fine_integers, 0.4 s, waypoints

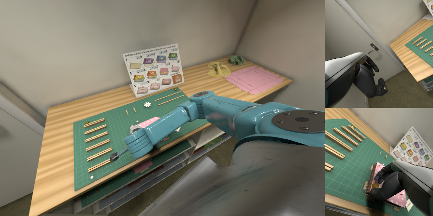R 392 -110 59, 0 0 -100, 93 -37 0, 25, tips 15 27 124, 24 67 126, 6 67 126. L 362 417 407, 0 0 -100, -100 0 0, 13, tips 17 -27 107, 17 -67 108, 6 -44 74. Base. Head -37 47. Camera 122 -48 571, 54 -41 -73, -60 -80 0
39170,-11034,5862,-25998,-17625,-35,2523,1548,2688,12441,2379,6709,12574,632,6713,12567,36182,41713,40732,22217,-22182,11,1325,1706,-2693,10689,1731,-6685,10802,627,-4351,7398,0,0,0,-6441,8213

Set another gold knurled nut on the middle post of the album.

39166,-11042,7873,-25996,-17627,-37,2503,1591,2688,12439,2374,6693,12577,629,6766,12561,36147,41716,40748,22156,-22205,22,1301,1698,-2700,10688,1817,-6653,10801,626,-4358,7415,-1,-56,-1,-6435,8213
